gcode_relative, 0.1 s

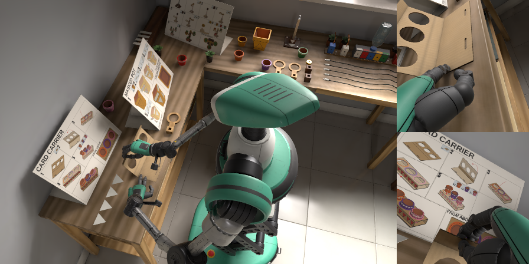R 530 -58 860, 53 14 -84, 85 -14 51, 0, tips 17 61 117, 24 70 125, 7 71 125, -10 43 56, -22 42 51. L 435 77 743, 3 -3 -100, -29 96 -4, 47, tips 52 -87 76, 25 -142 98, 3 -156 100, -10 -38 59, -21 -38 55. Base. Camera 46 567 2153, 13 -54 -83, -97 -23 0

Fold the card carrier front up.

T1 G91 G1 X0.6 Y-0.8 Z0.5 A-0.1 B-0.2 C-0.1 S0.0
T2 G91 G1 X0.0 Y0.0 Z0.0 A0.0 B0.0 C0.0 S32.2
T2 M100 (index) 1.4 1.4 0.9
